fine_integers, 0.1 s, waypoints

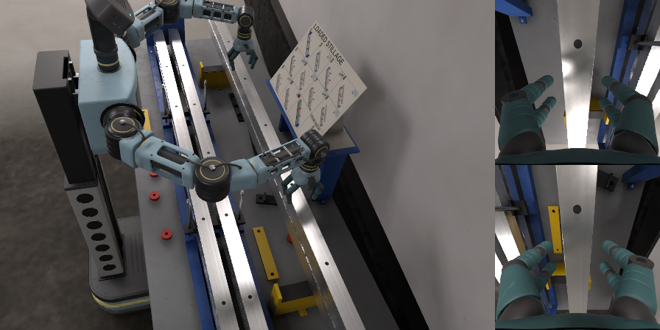R 579 -361 274, 0 0 -100, 100 1 0, 68, tips 19 -42 131, 19 42 131, -19 42 131, -19 -42 131. L 571 369 272, 0 0 -100, -100 -1 0, 68, tips 19 42 131, 19 -42 131, -19 -42 131, -19 42 131. Base. Camera 136 -1065 1265, 23 64 -74, 96 -25 8
57872,-36097,27374,22068,22357,5,6813,1872,-4221,13057,1857,4213,13126,-1857,4207,13136,-1857,-4185,13111,57061,36860,27201,-22322,22076,51,6791,1852,4190,13115,1857,-4221,13142,-1857,-4214,13128,-1857,4219,13112,0,0,0

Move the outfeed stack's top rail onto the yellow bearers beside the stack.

57854,-36097,23939,22009,22347,89,6830,1872,-4223,13054,1857,4182,13127,-1857,4176,13137,-1857,-4215,13112,57035,36835,23780,-22302,22065,-9,6785,1852,4140,13118,1857,-4274,13138,-1857,-4267,13124,-1857,4249,13112,-27,0,-2
